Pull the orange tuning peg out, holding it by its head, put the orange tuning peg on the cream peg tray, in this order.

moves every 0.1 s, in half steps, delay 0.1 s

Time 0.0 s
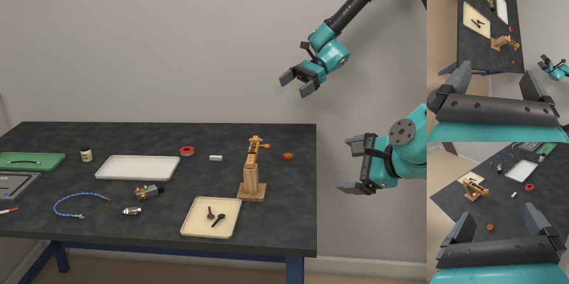C525 R556629613418537456449488585094 L564625468438542567533436570094

hold
R498502492500500498500
R492504482498502494500
R487506464496506486500
R481510448496508478500
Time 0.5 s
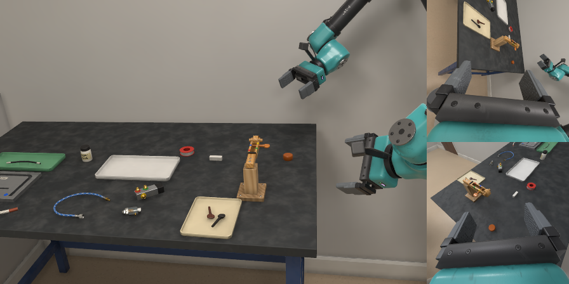C525 R554630609420541457450492586094 L564625468438542567532436570094

R477512436499512474500
R475514435499518472488
R475514437499520474500
R475516441498522476484
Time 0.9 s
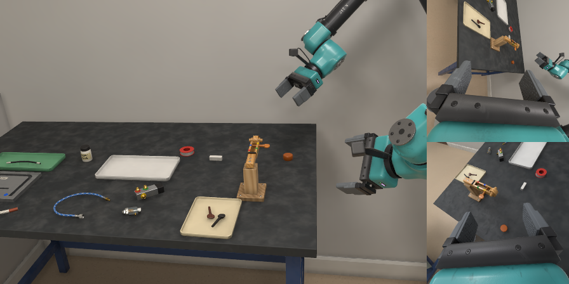C525 R549633595425556466460502592082 L564625468438542567532437570094

R475518441500526476500
R477518444502526478490
R481516452502522482500
R485512464502518488500
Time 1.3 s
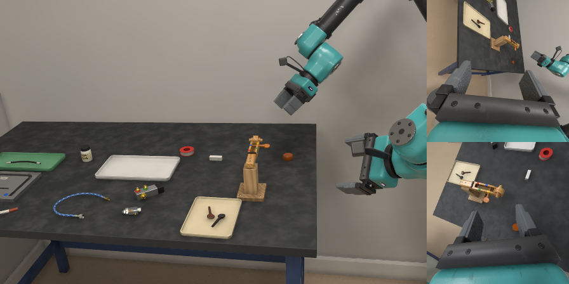C525 R544636583430568480478506597063 L564625468438542567532437570094

R487510474502516492500
R486508476502516494500
R483514470502518494490
R477522460504524492500
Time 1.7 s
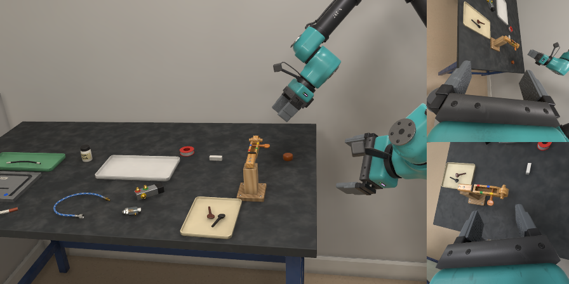C525 R541639577431572490491506599055 L564625468438542567533437570094

R471530455506528490491
R469534463506528492500
R473534473506526494500
R480528488504518496500
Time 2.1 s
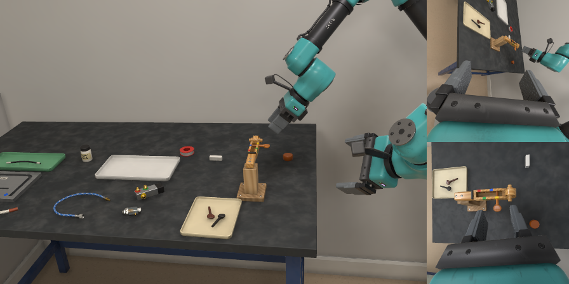C525 R535646569435576507512501599046 L564625468438542567532437570094

R488520496502510498500
hold
R500502500500502500500
hold
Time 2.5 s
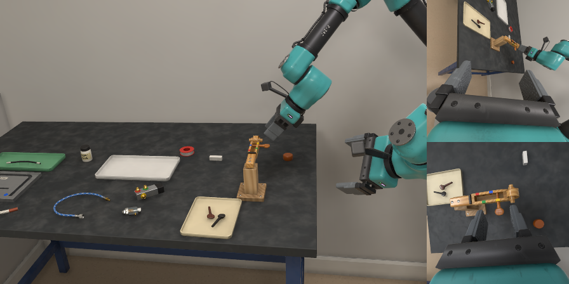C525 R533648569437577511517500599046 L564625468438542567533436570094

hold
R500510500500500500494
R498522498500500500487
R496534500500502500500
